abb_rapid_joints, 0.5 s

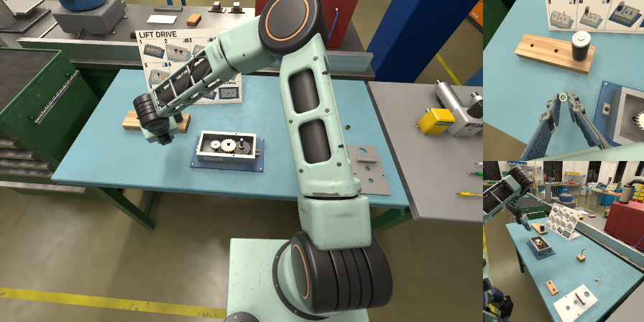R joints -6 57 58 106 -97 47 -93, 467 427 89, 41 24 -88, 49 -87 -1, 17. Torso joints 431. Base. Camera -10 137 693, 54 2 -84, 3 -100 0
MoveAbsJ [-6.4,57.4,57.8,105.8,-96.5,46.7,-93.2], vmax, fine, tool0;
g_MoveTo 17.0;
Set_torso [430.6];
Set_base [0.0,0.0,0.0];

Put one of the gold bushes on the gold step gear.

MoveAbsJ [11.1,44.8,60.9,124.1,-96.5,45.3,-79.6], vmax, fine, tool0;
g_MoveTo 9.2;
Set_base [0.2,0.0,0.0];
